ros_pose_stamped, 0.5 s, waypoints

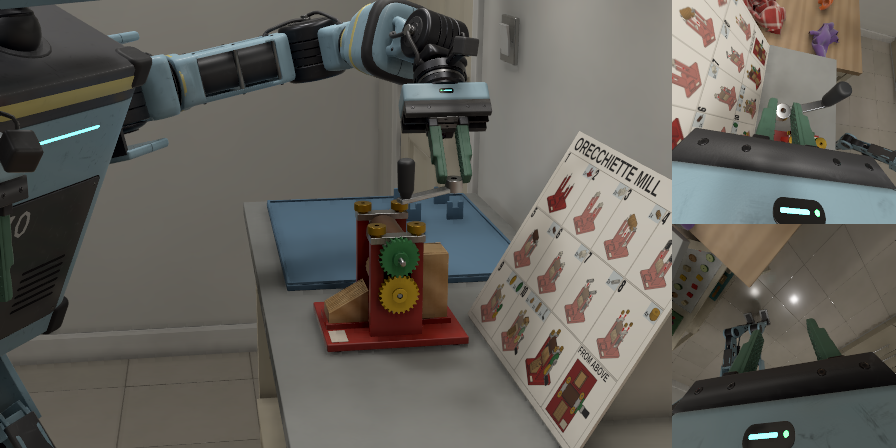R 384 -398 254, 0 -1 -100, 1 -100 1, 61. L 597 215 243, 34 -61 -71, -87 -48 0, 20. Base. Camera 965 -983 543, -39 88 -28, 92 40 -1
right_pose: {position: {x: 0.3840, y: -0.3978, z: 0.2538}, orientation: {x: 1.000, y: 0.006, z: -0.002, w: 0.004}}
right_gripper: {position: 0.0610}
left_pose: {position: {x: 0.5970, y: 0.2154, z: 0.2425}, orientation: {x: 0.796, y: -0.470, z: 0.328, w: 0.192}}
left_gripper: {position: 0.0197}
base: {forward: 0.0000, left: 0.0000, turn_left: 0.000}

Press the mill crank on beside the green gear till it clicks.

right_pose: {position: {x: 0.3843, y: -0.3966, z: 0.2540}, orientation: {x: 1.000, y: 0.006, z: -0.002, w: 0.004}}
left_pose: {position: {x: 0.5972, y: 0.2166, z: 0.2424}, orientation: {x: 0.796, y: -0.470, z: 0.329, w: 0.193}}
left_gripper: {position: 0.0000}
base: {forward: 0.0043, left: -0.0330, turn_left: -0.046}
